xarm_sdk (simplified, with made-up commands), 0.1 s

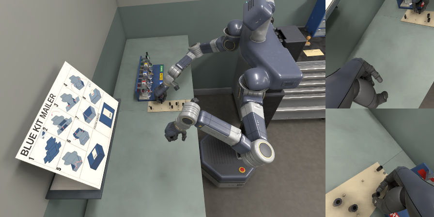R 536 -54 27, 0 0 -100, 93 36 0, 1, tips 15 35 124, 16 59 125, 7 43 72, -10 40 64, -21 39 57. L 419 373 241, -24 11 -96, -88 40 26, 12, tips 15 -27 124, 15 -65 125, 7 -43 74, -10 -40 66, -22 -39 60. Base. Camera 410 880 1074, 8 -64 -77, -100 -2 -9
right.set_servo_cartesian([536.0, -54.0, 26.5, 179.8, 0.0, 110.9])
right.set_gripper_position(13)
right.move_thumb(15.5, 34.8, 124.1)
right.move_index(15.8, 59.1, 125.0)
right.move_middle(6.5, 43.4, 71.6)
right.move_ring(-9.9, 40.0, 63.6)
right.move_little(-21.3, 39.1, 57.5)
left.set_servo_cartesian([419.2, 372.5, 241.1, 164.7, -0.2, -114.6])
left.set_gripper_position(106)
left.move_thumb(14.9, -27.3, 124.0)
left.move_index(15.5, -65.5, 125.1)
left.move_middle(6.6, -43.2, 73.9)
left.move_ring(-9.7, -40.2, 65.8)
left.move_little(-21.5, -38.8, 59.6)
base.move(0.0, 0.0, 0.0)

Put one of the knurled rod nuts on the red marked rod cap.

right.set_gripper_position(3)
right.move_thumb(15.2, 41.6, 122.3)
right.move_index(16.6, 53.5, 123.5)
right.move_middle(6.5, 43.4, 68.7)
right.move_ring(-9.9, 40.0, 60.7)
right.move_little(-20.5, 39.6, 55.8)
left.set_servo_cartesian([419.1, 372.7, 241.2, 164.7, -0.1, -114.6])
left.set_gripper_position(103)
left.move_thumb(14.7, -27.2, 124.0)
left.move_index(14.5, -65.6, 124.8)
left.move_middle(6.5, -43.2, 73.9)
left.move_ring(-9.8, -40.3, 65.9)
left.move_little(-21.3, -38.8, 59.6)
